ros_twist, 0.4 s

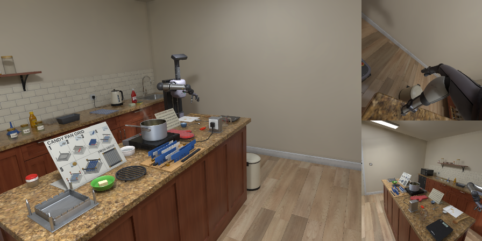R 414 -58 134, 1 0 -100, 0 100 0, 81, tips 13 -11 103, 20 89 104, 5 90 105, -8 34 56. Base. Camera 2562 -1816 657, -79 56 -26, 60 80 -8

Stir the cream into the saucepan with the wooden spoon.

twist: {linear: {x: 0.001, y: 0.000, z: 0.000}, angular: {x: 0.00, y: 0.00, z: 0.00}}
gripper: {position: 0.081}
thumb: {thumb_x: 0.000, thumb_y: 0.000, thumb_z: 0.000}
index: {index_x: 0.000, index_y: 0.000, index_z: 0.000}
middle: {middle_x: 0.000, middle_y: 0.000, middle_z: 0.000}
ring: {ring_x: 0.000, ring_y: 0.000, ring_z: 0.000}
cmd_vel: {linear: {x: -0.014, y: -0.128}, angular: {z: 0.110}}
